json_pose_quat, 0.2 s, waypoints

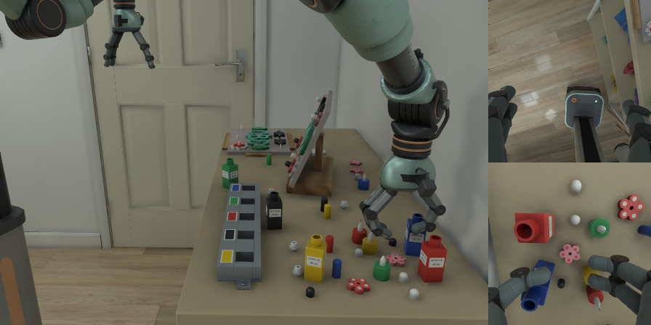R 251 -609 57, 0 0 -100, -47 88 0, 40, tips 0 -29 130, 12 28 131, -12 28 131. L 579 187 287, 0 0 -100, 0 -100 0, 126, tips 0 75 145, 12 -74 147, -12 -74 147. Base. Camera -453 -617 420, 87 37 -33, 39 -92 0
{"right": {"position": [0.251, -0.609, 0.057], "rotation": [0.001, 0.243, -0.970, 0.002], "gripper": 0.040, "thumb": [0.000, -0.029, 0.130], "index": [0.012, 0.028, 0.131], "middle": [-0.012, 0.028, 0.131]}, "left": {"position": [0.579, 0.187, 0.287], "rotation": [0.001, -1.000, 0.000, 0.001], "gripper": 0.126, "thumb": [0.000, 0.075, 0.145], "index": [0.012, -0.074, 0.147], "middle": [-0.012, -0.074, 0.147]}, "base": [0.000, 0.000, 0.000]}

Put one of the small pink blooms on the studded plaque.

{"right": {"position": [0.251, -0.609, 0.050], "rotation": [-0.003, 0.247, -0.969, 0.000]}, "left": {"position": [0.578, 0.187, 0.287]}}
